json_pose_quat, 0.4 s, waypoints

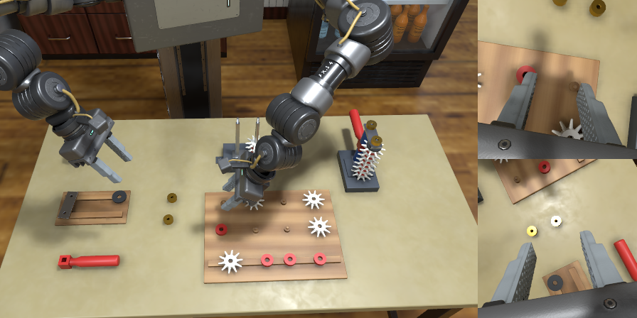R 485 -262 999, 25 43 -87, 87 -50 0, 47. L 542 -44 868, -17 -47 -87, -95 32 1, 43. Base. Camera 1020 -176 1672, -57 19 -80, 29 96 2
{"right": {"position": [0.485, -0.262, 0.999], "rotation": [0.130, -0.836, -0.484, -0.222], "gripper": 0.047}, "left": {"position": [0.542, -0.044, 0.868], "rotation": [0.213, 0.566, -0.782, 0.147], "gripper": 0.043}, "base": [0.000, 0.000, 0.000]}

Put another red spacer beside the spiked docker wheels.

{"right": {"rotation": [0.130, -0.836, -0.484, -0.223]}, "left": {"position": [0.574, -0.071, 0.813], "rotation": [0.210, 0.564, -0.784, 0.151]}}
